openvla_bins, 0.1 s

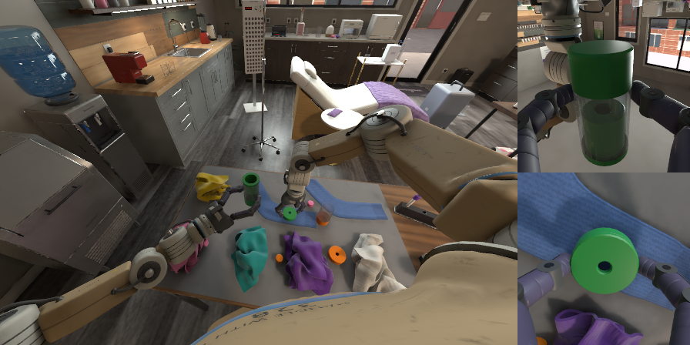R 129 170 721, 0 69 72, 97 -16 16, 52, tips 0 -34 145, 0 34 146. L -25 65 537, 74 -49 46, -67 -53 52, 42, tips 0 29 145, 0 -30 146. Base. Head -22 46. Camera 1509, 0 -69 -72

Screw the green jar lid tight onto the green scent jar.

128 115 114 128 128 128 75 128 128 128 128 128 128 128 128 128 128 128 128 56 128 128 128 128 128 128 128 128 128 128 128
